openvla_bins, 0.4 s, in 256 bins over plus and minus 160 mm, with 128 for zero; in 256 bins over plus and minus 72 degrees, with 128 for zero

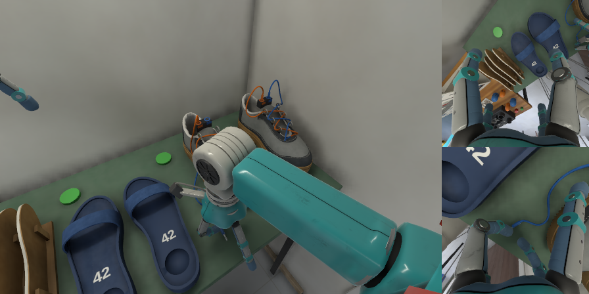R 5 167 445, 0 71 70, 84 -38 39, 15, tips 0 -15 112, 95 0 110, 0 14 111, -94 0 110. L -309 -27 243, 0 71 70, 81 -41 42, 126, tips 0 73 123, 73 0 123, 0 -73 123, -73 0 123. Base. Head -36 44. Camera 463, 0 -71 -70

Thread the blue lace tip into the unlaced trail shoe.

127 137 146 128 134 133 31 128 128 128 128 128 128 128 128 128 128 128 128 128 128 128 128 128 128 255 128 128 128 128 128 128 128 128 128 128 128 128 128 128 128 128 128
